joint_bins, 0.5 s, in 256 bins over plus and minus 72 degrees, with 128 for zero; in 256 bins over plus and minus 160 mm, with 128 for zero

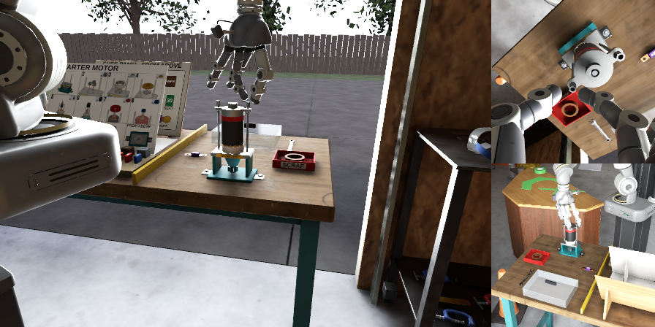R joints 40 15 33 111 -28 67 -92, 523 -96 220, 0 0 -100, 34 94 0, 21, tips 0 -27 176, 30 123 158, 0 16 177, -30 120 161. Torso joints 787. Base. Camera -167 -529 329, 79 50 -34, 54 -84 1

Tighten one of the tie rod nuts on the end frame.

127 130 127 129 128 125 130 17 128 131 127 128 128 128 128 126 127 128 126 130 128 128 128 128
